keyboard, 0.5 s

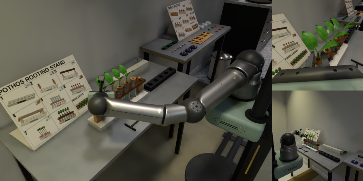R -152 572 819, -5 38 92, 100 0 6, 19. Camera 1523, 0 57 82, 100 0 0

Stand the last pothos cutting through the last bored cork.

> d7 r15 s38
